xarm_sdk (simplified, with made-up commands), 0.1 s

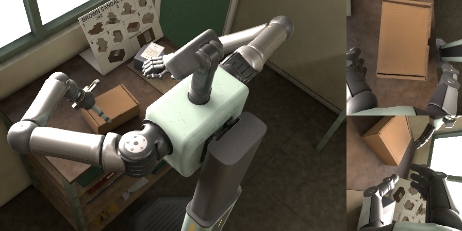R 463 -212 1012, 55 71 -44, 29 33 90, 26, tips 0 -23 145, 23 22 147, 0 22 147, -23 21 147. L 508 45 957, -7 -49 -87, -99 13 1, 126, tips 0 93 133, 23 -92 135, 0 -92 135, -23 -92 135. Base. Camera -338 644 2348, 35 -47 -81, -73 -68 8
right.set_servo_cartesian([463.0, -211.8, 1012.4, 115.9, -1.5, 141.9])
right.set_gripper_position(179)
right.move_thumb(0.0, -22.5, 144.9)
right.move_index(23.0, 21.5, 146.7)
right.move_middle(0.0, 21.7, 146.6)
right.move_ring(-23.0, 21.1, 146.7)
left.set_servo_cartesian([507.8, 45.3, 957.3, 179.6, -29.8, -97.3])
left.set_gripper_position(850)
left.move_thumb(0.0, 92.9, 133.4)
left.move_index(23.0, -91.7, 134.7)
left.move_middle(0.0, -92.0, 134.9)
left.move_ring(-23.0, -91.7, 134.7)
base.move(0.0, 0.0, 0.0)

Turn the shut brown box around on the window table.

right.set_servo_cartesian([471.9, -254.0, 1012.8, 113.6, 0.5, 138.4])
right.move_thumb(0.0, -23.3, 144.8)
right.move_index(23.0, 20.9, 146.5)
right.move_middle(0.0, 21.6, 146.2)
right.move_ring(-23.0, 21.0, 146.3)
left.set_servo_cartesian([504.9, 23.1, 957.9, 179.7, -19.6, -97.6])
left.move_thumb(0.0, 92.5, 133.8)
left.move_index(23.0, -91.0, 135.2)
left.move_middle(0.0, -91.4, 135.4)
left.move_ring(-23.0, -91.2, 135.2)
base.move(-0.1, 0.0, 0.0)
